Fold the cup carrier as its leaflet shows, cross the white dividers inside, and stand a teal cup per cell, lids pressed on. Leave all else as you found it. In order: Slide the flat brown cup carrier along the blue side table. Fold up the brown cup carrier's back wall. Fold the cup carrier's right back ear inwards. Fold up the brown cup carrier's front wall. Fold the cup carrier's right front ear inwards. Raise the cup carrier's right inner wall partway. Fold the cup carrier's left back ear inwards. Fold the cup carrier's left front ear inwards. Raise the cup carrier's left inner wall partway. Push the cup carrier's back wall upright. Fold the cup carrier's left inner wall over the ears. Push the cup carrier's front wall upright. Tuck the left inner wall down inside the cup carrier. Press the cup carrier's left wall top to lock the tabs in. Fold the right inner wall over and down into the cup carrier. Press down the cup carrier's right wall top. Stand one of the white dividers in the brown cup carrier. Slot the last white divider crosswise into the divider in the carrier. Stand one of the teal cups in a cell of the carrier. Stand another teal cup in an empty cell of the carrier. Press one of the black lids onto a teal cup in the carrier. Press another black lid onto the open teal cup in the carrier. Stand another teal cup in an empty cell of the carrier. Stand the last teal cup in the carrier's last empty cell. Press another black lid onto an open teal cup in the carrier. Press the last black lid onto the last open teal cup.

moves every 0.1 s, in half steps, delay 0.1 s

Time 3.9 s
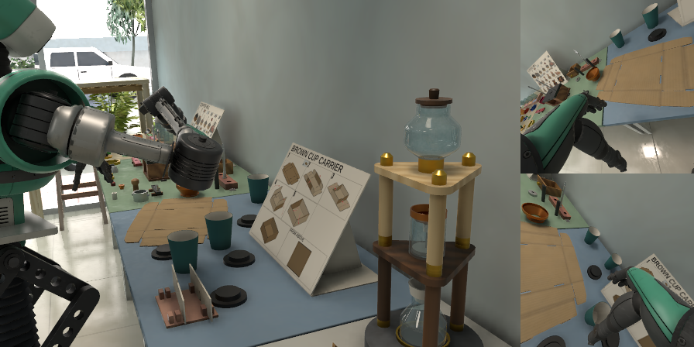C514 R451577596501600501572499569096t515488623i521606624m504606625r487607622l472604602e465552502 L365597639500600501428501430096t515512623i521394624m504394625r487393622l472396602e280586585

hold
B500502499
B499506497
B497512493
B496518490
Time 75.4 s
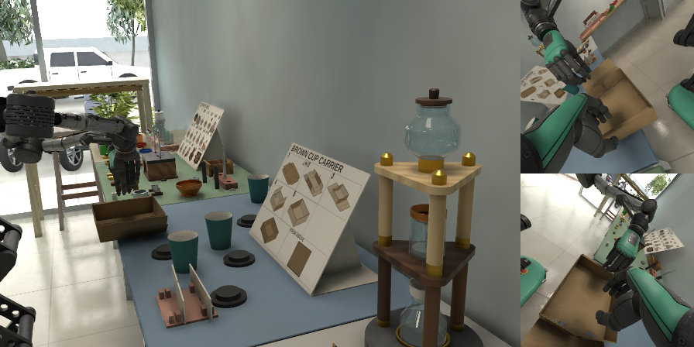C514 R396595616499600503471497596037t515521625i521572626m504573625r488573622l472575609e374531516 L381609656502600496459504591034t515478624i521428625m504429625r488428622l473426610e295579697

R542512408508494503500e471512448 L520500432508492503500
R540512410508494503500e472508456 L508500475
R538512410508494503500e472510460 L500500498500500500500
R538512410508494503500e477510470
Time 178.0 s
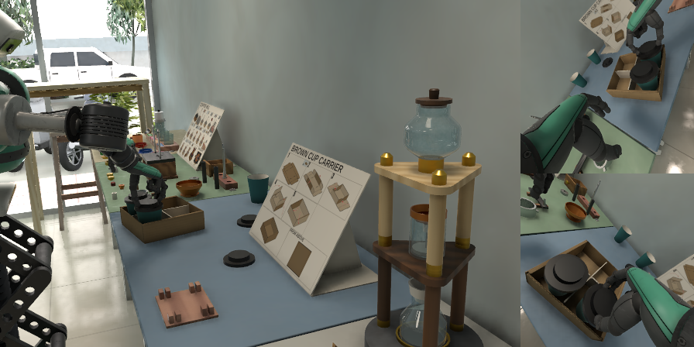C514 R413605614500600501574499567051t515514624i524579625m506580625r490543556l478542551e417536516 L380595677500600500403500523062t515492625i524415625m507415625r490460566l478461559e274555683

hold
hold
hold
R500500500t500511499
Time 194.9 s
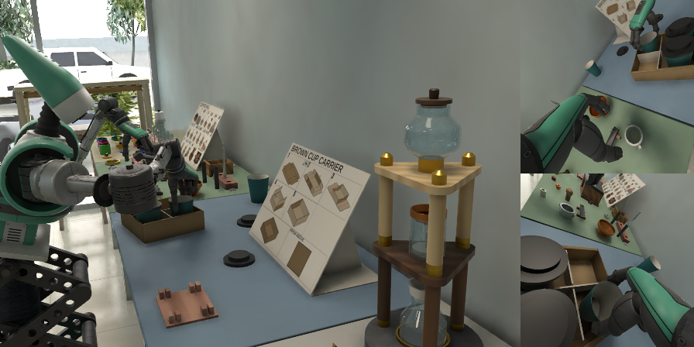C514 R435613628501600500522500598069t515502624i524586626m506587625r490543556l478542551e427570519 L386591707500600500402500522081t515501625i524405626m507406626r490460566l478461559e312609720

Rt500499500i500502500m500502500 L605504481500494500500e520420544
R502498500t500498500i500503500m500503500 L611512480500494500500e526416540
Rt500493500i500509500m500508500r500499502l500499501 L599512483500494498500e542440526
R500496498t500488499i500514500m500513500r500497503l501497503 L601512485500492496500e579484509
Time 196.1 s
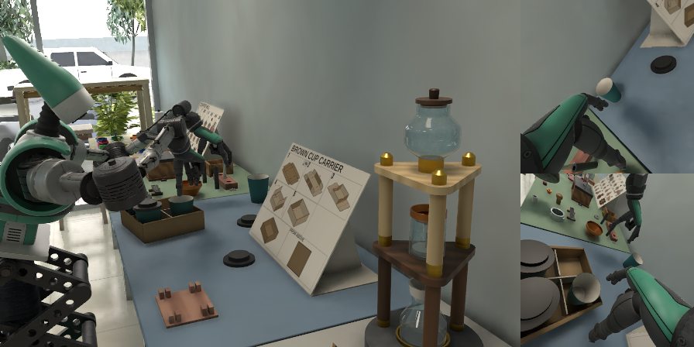C514 R446597612500600500528499596096t515491624i523603625m507603625r490540566l478539559e420566508 L462598694498600500400498506096t515510624i524397625m507397626r490460566l478461559e368593713

R577502389500514500500 L628514475502492496500
R571500397498514500500 L620512477502494498500
R564500410498512500500 L609510478502494498500
R559500417498510500500 L597510481500494496500e560440425
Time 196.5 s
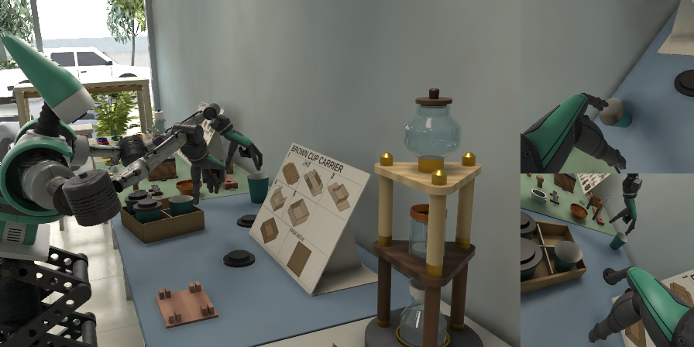C514 R461597590500600500538500593096t515491624i523603625m507603625r490540566l478539559e410568498 L487601690498600500400498501096t515510624i524397625m507397626r490460566l478461559e386584696

R562500410500512500500 L563508486e538456449
R570500400500514500500 L524502494502498496500e512486481
R570508402498514498500
R563516412498512498500
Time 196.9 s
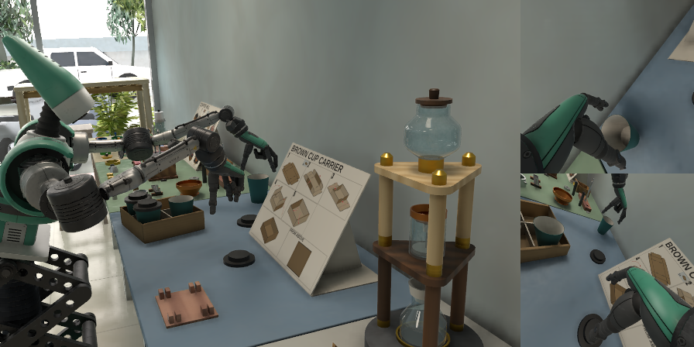C514 R476598569500600500547500588096t515491624i523603625m507603625r490540566l478539559e404569494 L495602688500600500400500499096t515510624i524397625m507397626r490460566l478461559e390578690

R539516442
R514508477500502500500
hold
hold
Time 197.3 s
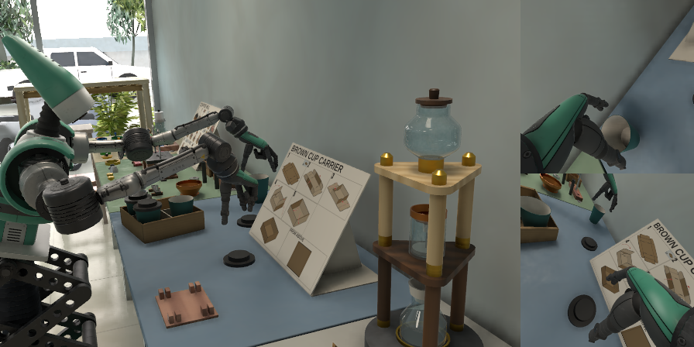C514 R481600561499600500549500587096t515491624i523603625m507603625r490540566l478539559e403570493 L495602688500600500400500499096t515510624i524397625m507397626r490460566l478461559e390578690

hold
hold
hold
R498498502
L500498500
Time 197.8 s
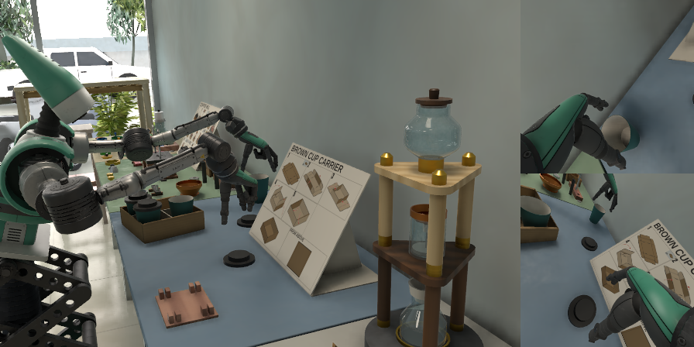C514 R480600561500600500549500587096t515491624i523603625m507603625r490540566l478539559e403570493 L495602688500600500400500499096t515510624i524397625m507397626r490460566l478461559e390578690

R500498502
hold
hold
L498518502
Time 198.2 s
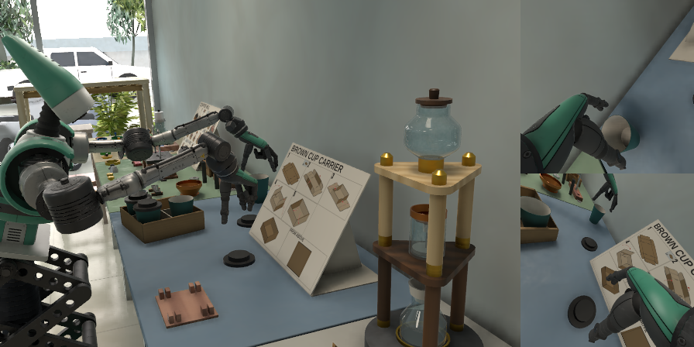C514 R481600561500600500549500587096t515491624i523603625m507603625r490540566l478539559e404570493 L495602688500600500400500499096t515510624i524397625m507397626r490460566l478461559e390578690

L496536504
L497538506
L498530502
L498528498
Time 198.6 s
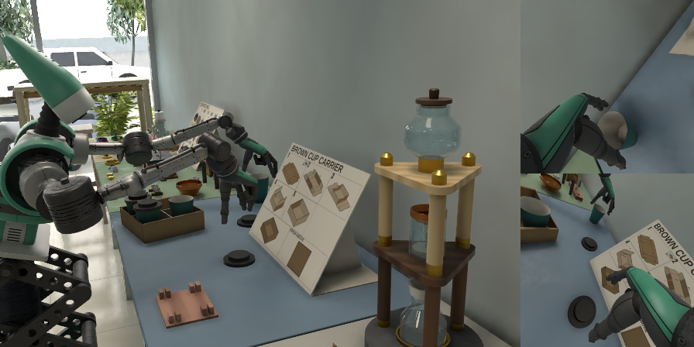C514 R481600562500600500549500587096t515491624i523603625m507603625r490540566l478539559e404570493 L495609689500600500400500499096t515510624i524397625m507397626r490460566l478461559e389582691

L498524498
L500514500
hold
hold
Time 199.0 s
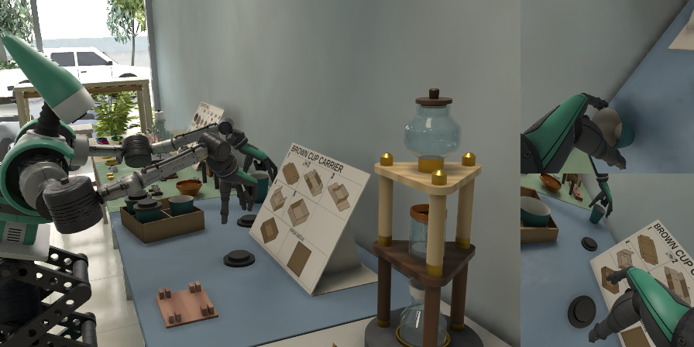C514 R481600561500600500549500587096t515491624i523603625m507603625r490540566l478539559e404570493 L495613689500600500400500499096t515510624i524397625m507397626r490460566l478461559e389584691

hold
hold
hold
L498498500
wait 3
Lt500494501i500504500m500504500
hold
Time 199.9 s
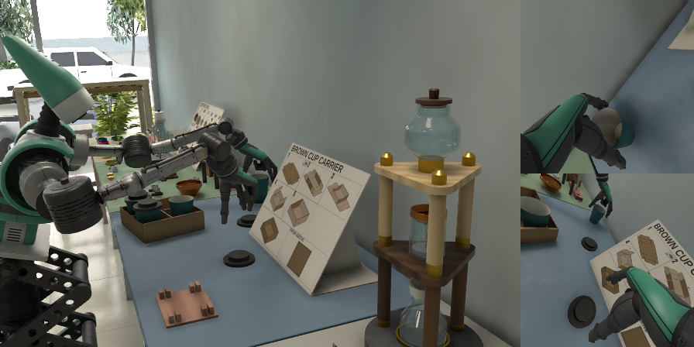C514 R481600561500600500549500587096t515491624i523603625m507603625r490540566l478539559e404570493 L495613689500600500400500499096t515510624i524397625m507397626r490460566l478461559e389584691

Lt500494500i500504500m500504500
Lt500496500i500504500m500504500
Lt500497500i500505500m500504500
Lt500496500m500504500
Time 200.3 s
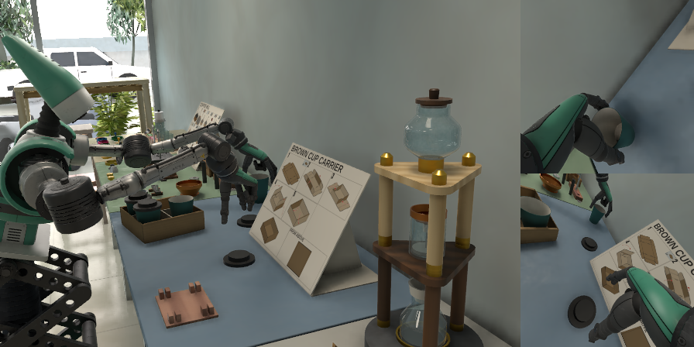C514 R481600561500600500549500587096t515491624i523603625m507603625r490540566l478539559e404570493 L495613689500600500400500499084t515502625i524403626m507402626r490460566l478461559e389584691

Lt500496500i500504500m500505500
Lt500496500i500504500m500505500
Lt500496500i500505500m500505500
Lt500496500i500504500m500505500
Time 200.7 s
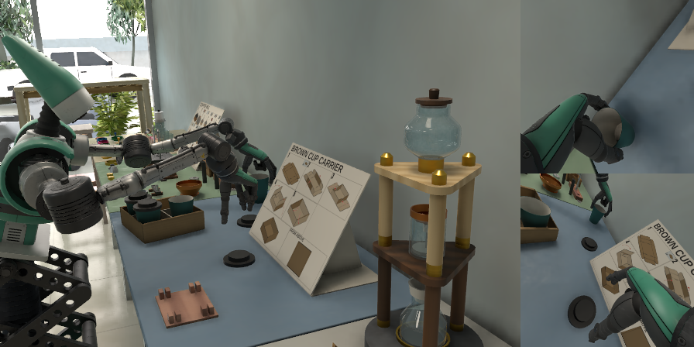C514 R481600561500600500549500587096t515491624i523603625m507603625r490540566l478539559e404570493 L495613689500600500400500499074t515498625i524409626m507408626r490460566l478461559e389584691

Lt500496500i500505500m500505500
Lt500500499i500505500m500505500
Lt500501500i500500499m500499500
Lt500495500i499500500m500501499
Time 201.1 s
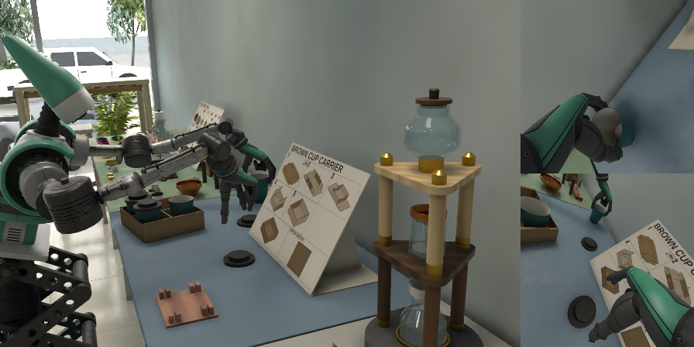C514 R481600561500600500549500587096t515491624i523603625m507603625r490540566l478539559e404570493 L495613689500600500400500499069t515497624i524414625m507412626r490460566l478461559e389584691

Lt500489500i500501500m500502499r500499498l500499498
Lt500487500i500505500m500506499r500500497l501500497
Lt500490500i500507500l501499497
Lt501489500i499509500m500509499r500500497l501499498
